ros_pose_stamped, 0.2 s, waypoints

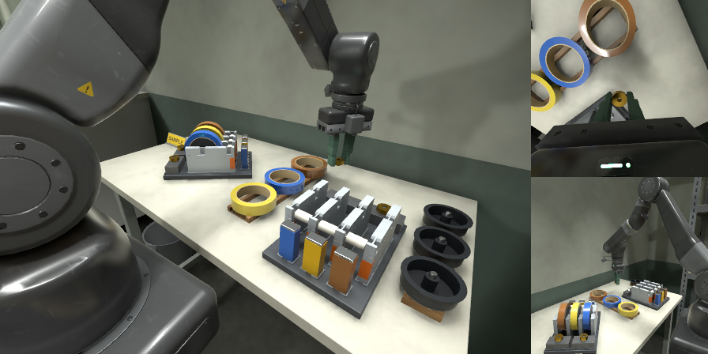R 569 -148 97, 0 0 -100, 77 -64 0, 26. Base. Camera 21 -290 331, 75 47 -46, 54 -84 1
pose: {position: {x: 0.5686, y: -0.1476, z: 0.0971}, orientation: {x: -0.907, y: -0.422, z: -0.002, w: 0.001}}
gripper: {position: 0.0257}
base: {forward: 0.0000, left: 0.0000, turn_left: 0.000}

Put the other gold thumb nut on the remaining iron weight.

pose: {position: {x: 0.5568, y: -0.1553, z: 0.0994}, orientation: {x: -0.827, y: -0.562, z: 0.000, w: -0.002}}
gripper: {position: 0.0003}
